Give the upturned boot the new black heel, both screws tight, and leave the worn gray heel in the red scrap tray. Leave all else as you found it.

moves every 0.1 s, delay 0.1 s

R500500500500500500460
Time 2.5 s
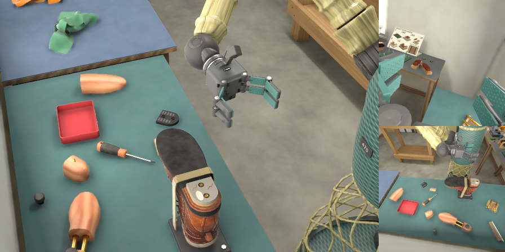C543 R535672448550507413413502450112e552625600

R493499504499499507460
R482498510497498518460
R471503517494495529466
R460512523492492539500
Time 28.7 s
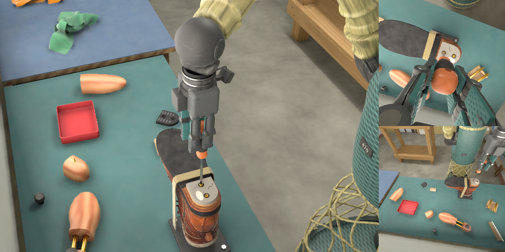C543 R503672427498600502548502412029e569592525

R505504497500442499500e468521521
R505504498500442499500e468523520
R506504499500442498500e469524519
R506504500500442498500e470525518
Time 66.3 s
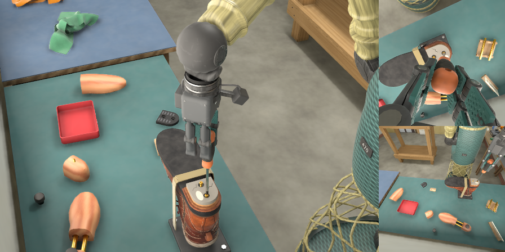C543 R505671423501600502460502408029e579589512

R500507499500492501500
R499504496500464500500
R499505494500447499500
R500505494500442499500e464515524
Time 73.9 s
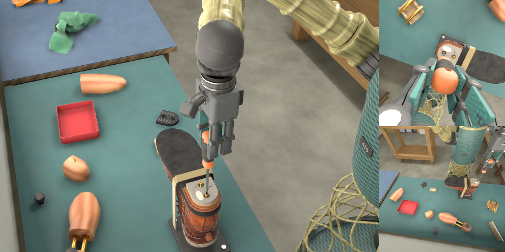C543 R511672423499600498459501591029e530629541

R495502504500448498500e484526501
R497502502500465498500
R499502501500486498500
R501503500500496499500
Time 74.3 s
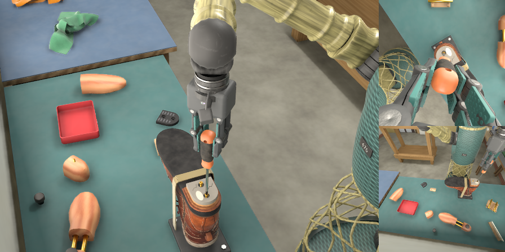C543 R509672424501600499410501544029e525637542

hold
R500502500
R500499500
R501495500500501499500
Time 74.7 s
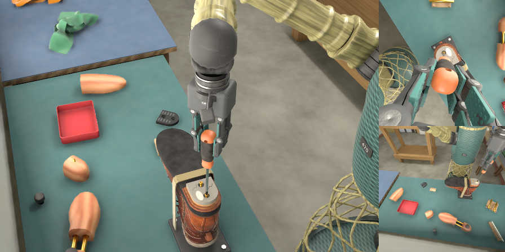C543 R509672425501600499409501543029e525637542

R503494499500517499500
R504496497500538499500e509485501
R504498496500550500500e512481500
R503499496500553500500e514478499
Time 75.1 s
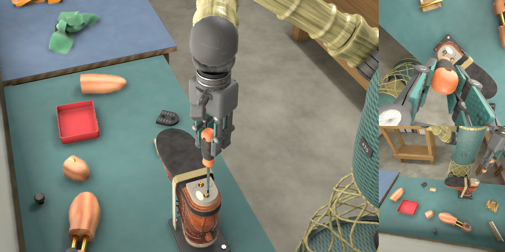C543 R511670424501600499432502573029e527633541

R503499495500554500500e516476498
R502499494500554500500e518476495
R500500494501554500500e519476493
R499499494501554500500e519476492
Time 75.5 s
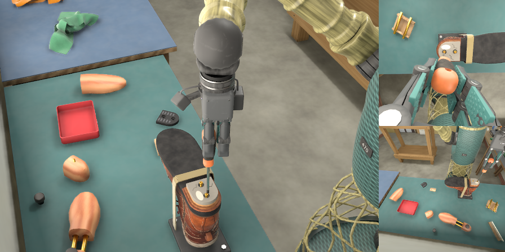C543 R511670421500600498508502600029e534623540

R498499494500555501500e520477491
R497499495500556501500e522477490
R496499496500556500500e523477488
R495499497501557500500e523477486
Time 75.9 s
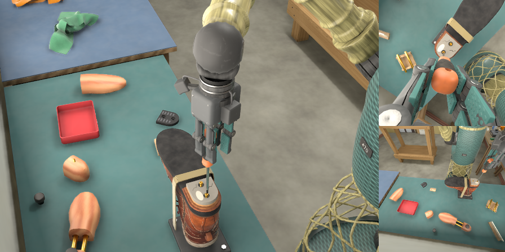C543 R511670419499600499573502569029e542613536

R495500498501557500500e524478485
R494500499500556501500e525478485
R494500500500556501500e526480484
R494499502501557500500e526481484
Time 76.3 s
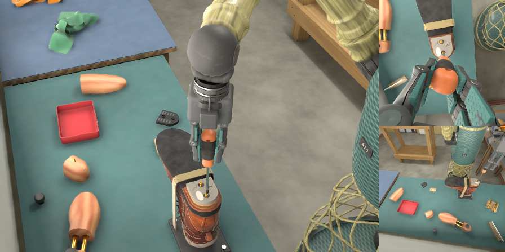C543 R508671418498600501599502489029e553604529

R495499503501557500500e527482483
R495499504500557500500e528482483
R496499505500557500500e529483482
R498499506501557500500e530484481
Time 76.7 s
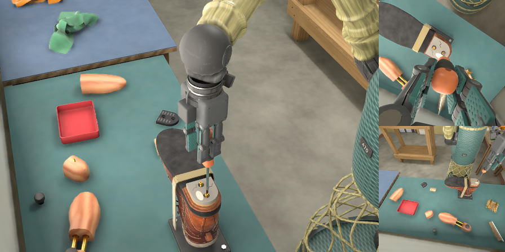C543 R506670420500600502546501411029e564596522

R499500506501556500500e532485480
R500500506501556500500e533486479
R501501505500548501500e528490481
R501505503500526501500
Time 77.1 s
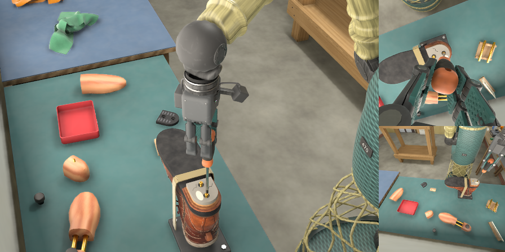C543 R505671422502600502464502407029e578589513

R500507500500498500500
R499505497500469500500
R499505495500450500500
R500505494500443500500e464516522
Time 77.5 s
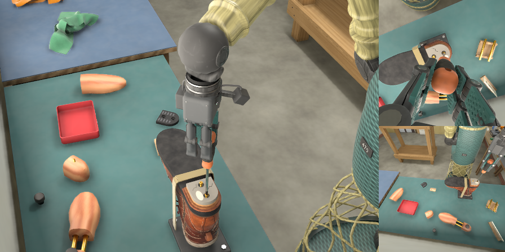C543 R505672422500600502471502404029e579589512

R501505494500442499500e462518523
R502505495500441499500e464519522
R504505496500441499500e466520520
R505505497500442499500e468521519
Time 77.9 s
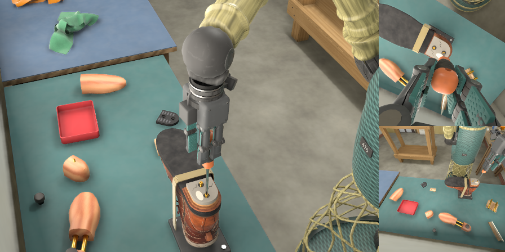C543 R506672419498600502562503422029e565595521

R505505498500442498500e469522518
R505505499500442498500e469523518
R506505500500442499500e470524517
R506505502500442499500e471525517
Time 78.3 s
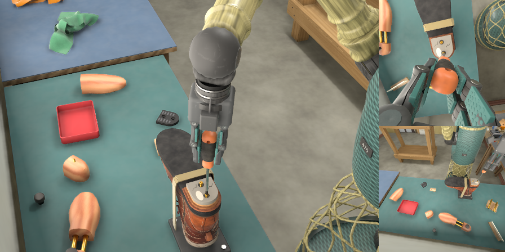C543 R509671418497600501600503497029e553603529

R505505503500442499500e472526516
R504505504500441498500e472527515
R503505505500442498500e473528514
R503505506500444499500e475528513
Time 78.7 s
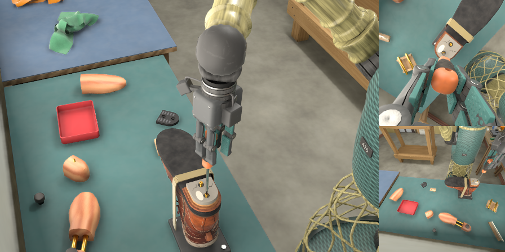C543 R511671419497600499567503574029e543613536

R502504506500444499500e476529512
R500504506500444498500e477529509
R498504506500445498500e479528507
R498504505500446499500e480528506
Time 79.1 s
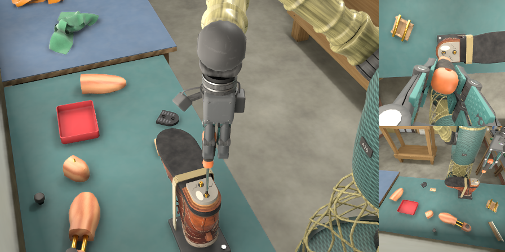C543 R512671422498600498500502600029e534623540

R497504505500447499500e482527504
R496503504500447498500e483527502
R495503503500448498500e484526501
R497503502500463499500e489519500
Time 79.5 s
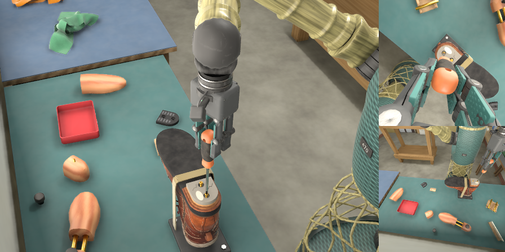C543 R510671424500600499422501563029e527633542

R499503501499483499500
hold
R500503500500499498500
R500503499
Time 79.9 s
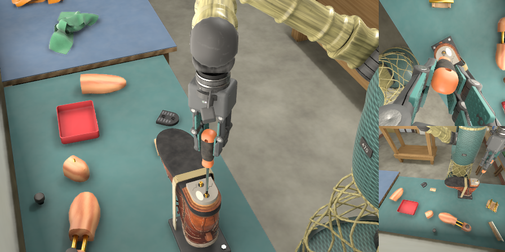C543 R509671425500600499410501543029e524638542

hold
R500500499
R500495500
R502494499500515499500
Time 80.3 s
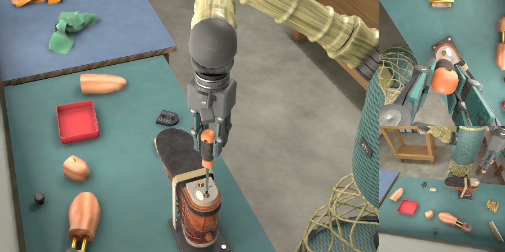C543 R509671424501600499410501543029e525638542

R505495498499537500500e509484502
R505498496500549500500e512480501
R503499496500553500500e514478499
R502499495500554500500e516477497
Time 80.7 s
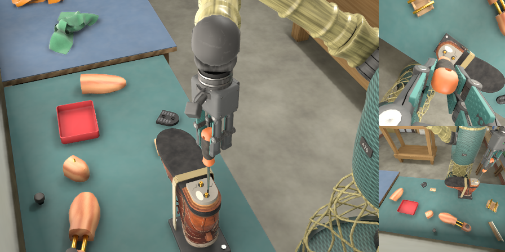C543 R511670423501600498447502585029e528632541

R502499495500553500500e517476496
R501499494500554500500e518476493
R499500494500554500500e519476491
R498500494500554500500e520476490
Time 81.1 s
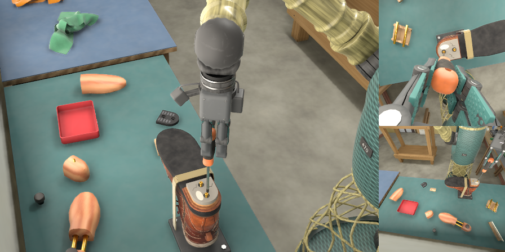C543 R511670421499600498526502597029e535621539

R497499495500555500500e521476489
R497499496501556500500e522477487
R495499497501557500500e523477486
R494499497501557501500e524478485
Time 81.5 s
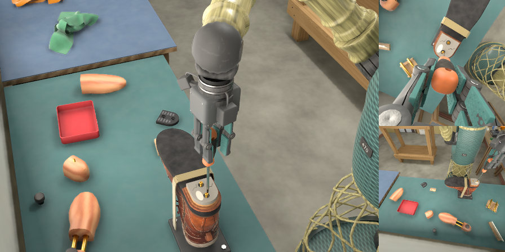C543 R510670419499600500590501544029e544611534

R494499499500556501500e525479485
R494500500500557500500e526480485
R494500502500557500500e526481484
R495500503501557500500e527481483
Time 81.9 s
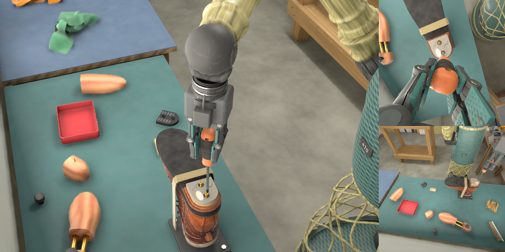C543 R507670418499600501591501459029e555602528

R496499504501556500500e527482483
R496499505500556500500e529483483
R497500506500556500500e530484482
R499499506501557500500e531485480
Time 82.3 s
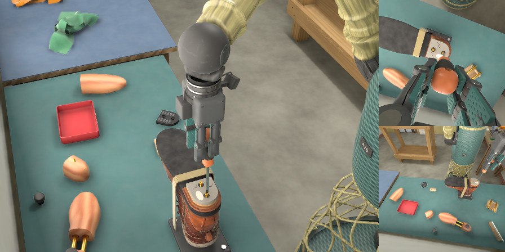C543 R505670420500600501528501404029e567594520

R501499506501557500500e532487479
R501501505501550500500e529490480
R501505503500528500500
R500507500500501501500
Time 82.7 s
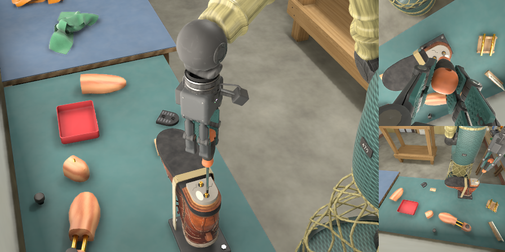C543 R505671423502600501453502412029e580588511

R499506497500471500500
R499505495500451500500e468512520
R500505494500444499500e464516523
R501505495500442499500e464518522
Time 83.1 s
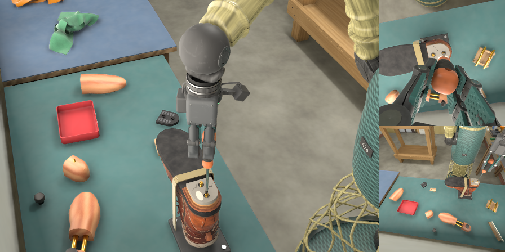C543 R505671421500600502499502400029e575590514

R502505495500441499500e466519521
R503505495500442499500e467519519
R504505496500442499500e468520519
R505505498500442499500e469521519
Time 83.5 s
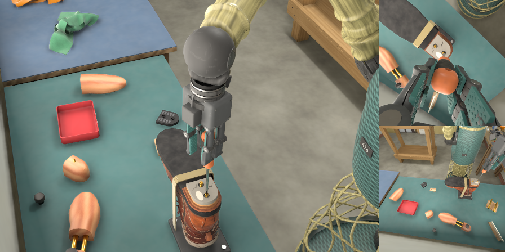C543 R506671419498600502569503427029e562597523

R506505499500442499500e470523519
R506505500500441499500e470524518
R505505502500442498500e471525517
R505505503500442498500e472526516
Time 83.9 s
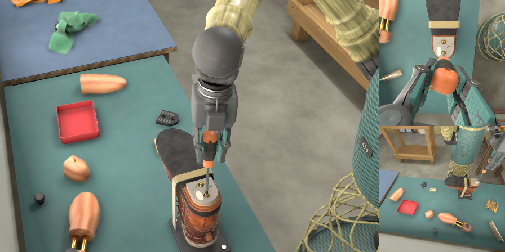C543 R509671418496600501599504516029e551605530

R505505504500442498500e473527516
R504505505500442498500e473528515
R502505506500443498500e474528513
R501504506500444498500e476529512
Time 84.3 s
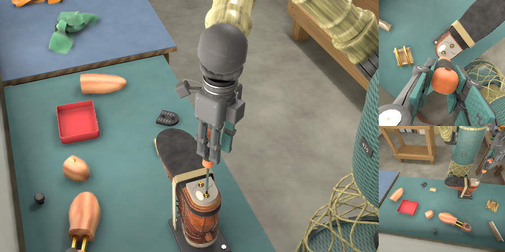C543 R511671420497600499551503586029e541615537

R500504506500445499500e478529509
R499504506500445499500e479529508
R498504505500445499500e480528506
R497504505500446499500e481527504
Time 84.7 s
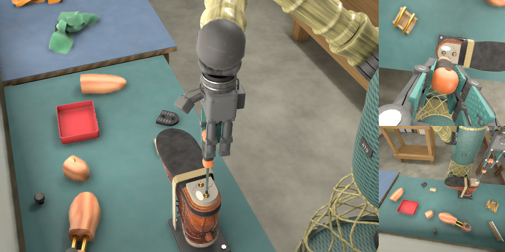C543 R511671423498600498472501596029e532626541

R496503504500447498500e483526503
R495503504500448498500e484526501
R497503502500461499500
R499503501500482499500
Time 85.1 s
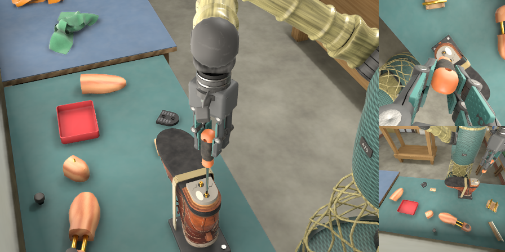C543 R510671424500600499414501550029e526636542

R500503500
hold
R500503500500499498500
R500500500
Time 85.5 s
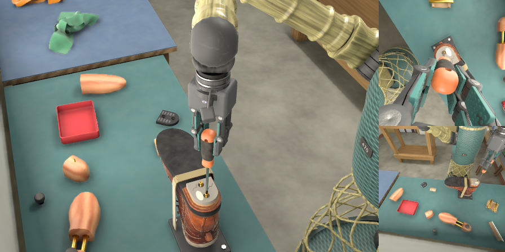C543 R509671425500600499410501543029e525637542

R500495499
R502494499500513499500
R504495498500535499500e508487501
R504498497500547500500e511482501
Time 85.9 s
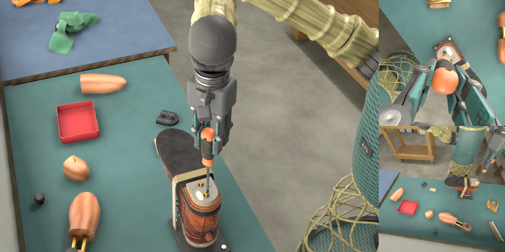C543 R510670424501600499417502556029e525636541

R503499495500551500500e514479500
R503499495500552500500e515477498
R503499495500553500500e516477496
R501499495500554501500e518476494
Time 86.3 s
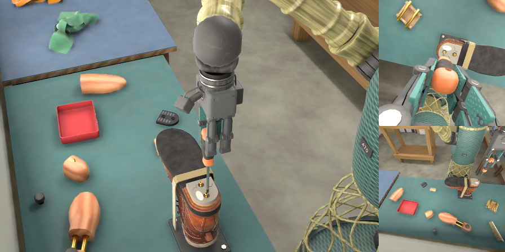C543 R511669422500600498481502598029e531627541

R499500494500554501500e519476492
R499499494500554500500e520476490
R497499495500555500500e521476489
R496499495500556500500e522477487
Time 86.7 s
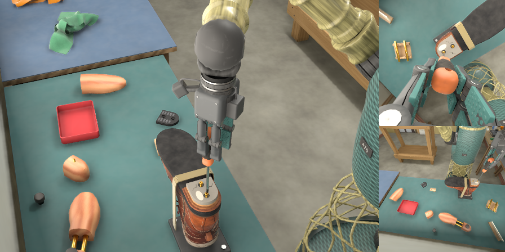C543 R511670420498600499560502580029e539617537

R496500496500557500500e523477486
R495500498501557500500e524478485
R494499499501556500500e524479485
R494499500500556500500e524480484
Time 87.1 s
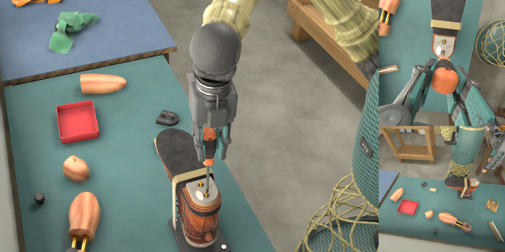C543 R509670418498600501600502506029e549607531

R494500501500557500500e526481485
R494499503500557500500e527482484
R495499504501557500500e527482483
R497499505501556500500e528483482
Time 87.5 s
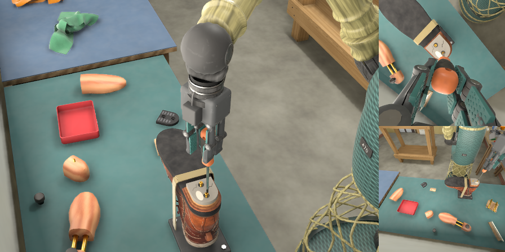C543 R506670419500600501569501428029e560598525

R498500505501556501500e529484482
R498500506501557501500
R499500506500557500500
R501500506500552500500
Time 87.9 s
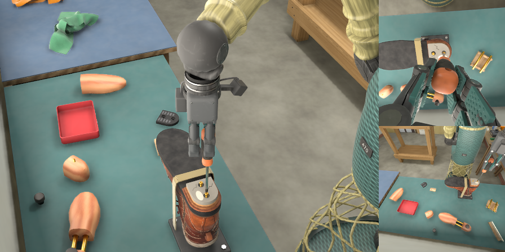C543 R505670422501600502489502401029e573591516

R501503504500533500500
R501507501500507500500e501500498
R499507498500477500500e482506511
R499505495500454500500e469512519
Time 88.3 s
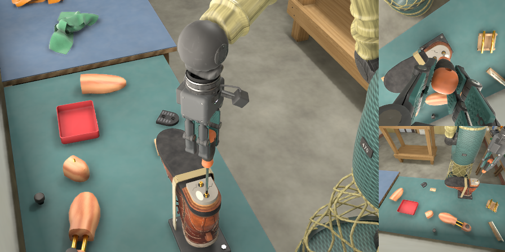C543 R506671423501600501458502409029e581588511

R499505494500444499500e465515520
R501505494500442499500e465517520
R503505494500442499500e466518521
R504505495500442499500e466520520
